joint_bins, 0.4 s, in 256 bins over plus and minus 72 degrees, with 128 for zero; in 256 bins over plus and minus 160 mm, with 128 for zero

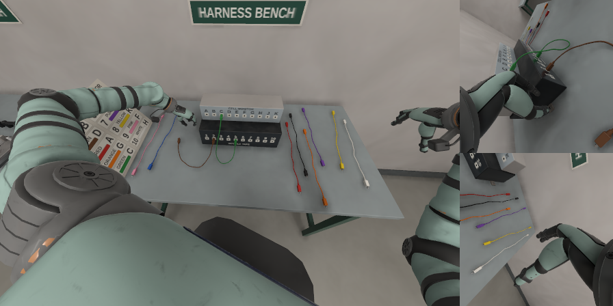R joints 45 24 5 105 69 -130 21, 550 -277 311, 21 -34 -92, 85 52 0, 81, tips 13 -10 103, 18 89 104, 3 90 105. L joints 41 83 -62 79 146 -50 -74, 468 451 118, 18 8 -98, -44 90 0, 16, tips 12 -20 104, 12 -59 105, 5 -37 62. Torso joints 360. Base. Head 26 53. Camera 74 34 632, 52 27 -81, 45 -90 -1

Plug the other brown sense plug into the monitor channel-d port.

129 128 128 128 129 127 129 255 128 128 128 128 128 128 128 128 128 102 127 148 120 131 129 118 50 128 128 128 128 128 128 128 128 128 126 128 128 128 128 128
